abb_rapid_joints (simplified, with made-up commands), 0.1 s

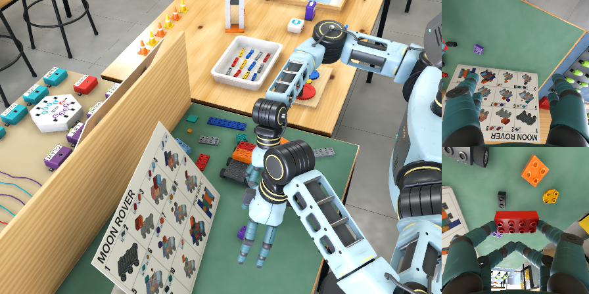R joints 98 11 -100 90 -72 64 60, 416 98 992, -8 33 -94, -97 -24 0, 57, tips 18 -34 130, 19 39 131, -19 5 125, -19 -6 125. L joints 150 82 -121 123 -80 101 141, 393 346 1156, 26 6 -96, -21 98 0, 112, tips 19 66 131, 19 -66 131, -19 -66 131, -19 66 131. Torso joints 718. Base. Camera 264 905 1973, 23 -67 -71, -95 -30 -3
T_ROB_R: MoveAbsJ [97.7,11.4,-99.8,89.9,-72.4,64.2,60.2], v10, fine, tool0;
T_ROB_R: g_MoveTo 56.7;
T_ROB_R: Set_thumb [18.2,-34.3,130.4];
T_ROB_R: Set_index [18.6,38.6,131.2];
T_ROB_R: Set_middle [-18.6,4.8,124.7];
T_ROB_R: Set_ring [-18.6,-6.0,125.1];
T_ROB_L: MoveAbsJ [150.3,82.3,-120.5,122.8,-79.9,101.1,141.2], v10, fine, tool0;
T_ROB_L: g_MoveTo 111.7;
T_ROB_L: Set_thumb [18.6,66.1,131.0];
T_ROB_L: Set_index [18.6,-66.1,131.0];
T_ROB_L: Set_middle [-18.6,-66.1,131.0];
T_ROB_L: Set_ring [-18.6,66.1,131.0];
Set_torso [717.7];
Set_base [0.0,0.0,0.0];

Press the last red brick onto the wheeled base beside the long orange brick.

T_ROB_R: MoveAbsJ [97.6,11.4,-99.8,89.8,-72.4,64.2,60.1], v200, fine, tool0;
T_ROB_R: g_MoveTo 41.9;
T_ROB_R: Set_thumb [18.3,-5.9,122.6];
T_ROB_R: Set_index [18.6,-4.4,116.2];
T_ROB_R: Set_middle [-18.6,-8.8,117.0];
T_ROB_R: Set_ring [-18.6,8.1,117.2];
T_ROB_L: MoveAbsJ [150.3,82.2,-120.6,122.7,-79.9,101.1,141.2], v300, fine, tool0;
Set_base [24.9,24.5,-5.5];
